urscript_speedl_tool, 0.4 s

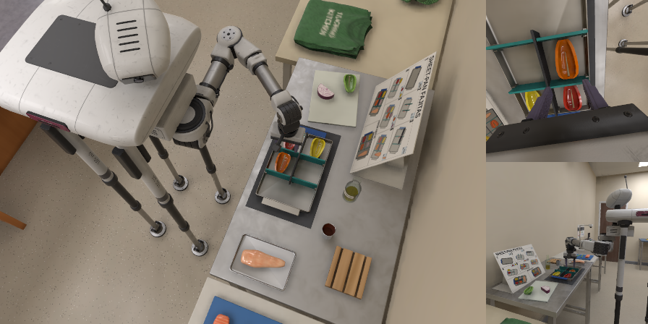R 60 1269 675, -1 100 0, -96 -1 29, 58. Base. Camera 1361, -7 90 44, 100 8 0

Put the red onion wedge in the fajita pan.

speedl(in_tool([-0.241, -0.068, -0.028, 0.01, 0.01, -0.84]), a=5)
rq_move(109)
set_base([0.000, 0.000, 0.000])
